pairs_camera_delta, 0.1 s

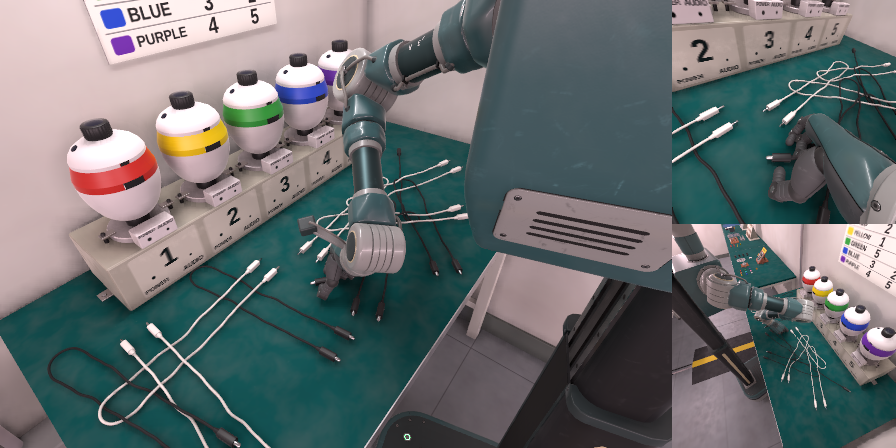R -25 115 722, -41 73 54, 13 -54 83, 22, tips 17 20 107, 17 71 107, 6 43 69, -10 42 59, -22 40 53. Base. Camera 538, -3 -78 -62

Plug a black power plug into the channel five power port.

position x=+0 y=+0 z=+1 rotation rx=-0.1 ry=+0.0 rz=+0.0 grip=+5 thumb thumb_x=+0 thumb_y=-1 thumb_z=+0 index index_x=-1 index_y=+9 index_z=+1 middle middle_x=+0 middle_y=+0 middle_z=+5 ring ring_x=+0 ring_y=-2 ring_z=+5 little little_x=+1 little_y=-1 little_z=+5 | base forward=+0 left=+0 turn_left=+0.0
